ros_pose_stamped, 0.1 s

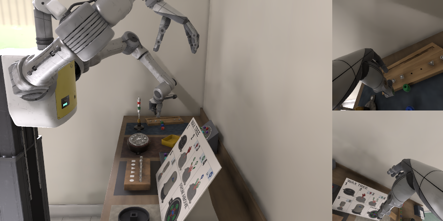R 557 -152 1358, 0 0 -100, 100 0 0, 104, tips 9 -10 133, 25 112 135, 7 113 135, -11 113 131. L 434 615 859, -4 11 -99, 42 -90 -12, 12, tips 16 -31 123, 18 -71 123, 6 -47 80, -11 -43 71. Base. Camera 585 -1156 1468, -5 95 -31, 100 6 2
right_pose: {position: {x: 0.5567, y: -0.1518, z: 1.3582}, orientation: {x: 0.707, y: 0.707, z: -0.001, w: 0.000}}
right_gripper: {position: 0.1037}
right_thumb: {thumb_x: 0.0088, thumb_y: -0.0100, thumb_z: 0.1331}
right_index: {index_x: 0.0249, index_y: 0.1123, index_z: 0.1349}
right_middle: {middle_x: 0.0065, middle_y: 0.1127, middle_z: 0.1353}
right_ring: {ring_x: -0.0114, ring_y: 0.1131, ring_z: 0.1313}
left_pose: {position: {x: 0.4335, y: 0.6150, z: 0.8586}, orientation: {x: -0.975, y: -0.215, z: 0.010, w: 0.060}}
left_gripper: {position: 0.0117}
left_thumb: {thumb_x: 0.0164, thumb_y: -0.0309, thumb_z: 0.1226}
left_index: {index_x: 0.0181, index_y: -0.0707, index_z: 0.1234}
left_middle: {middle_x: 0.0064, middle_y: -0.0469, middle_z: 0.0798}
left_ring: {ring_x: -0.0111, ring_y: -0.0435, ring_z: 0.0709}
base: {forward: 0.0000, left: 0.0000, turn_left: 0.000}

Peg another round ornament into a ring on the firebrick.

right_pose: {position: {x: 0.5573, y: -0.1525, z: 1.3578}, orientation: {x: 0.707, y: 0.707, z: -0.001, w: 0.000}}
right_thumb: {thumb_x: 0.0088, thumb_y: -0.0099, thumb_z: 0.1331}
left_pose: {position: {x: 0.4326, y: 0.6194, z: 0.8381}, orientation: {x: -0.974, y: -0.218, z: 0.008, w: 0.061}}
left_gripper: {position: 0.0113}
left_thumb: {thumb_x: 0.0165, thumb_y: -0.0308, thumb_z: 0.1226}
left_index: {index_x: 0.0180, index_y: -0.0707, index_z: 0.1233}
left_middle: {middle_x: 0.0063, middle_y: -0.0469, middle_z: 0.0799}
left_ring: {ring_x: -0.0111, ring_y: -0.0435, ring_z: 0.0710}
base: {forward: 0.0002, left: 0.0000, turn_left: 0.000}
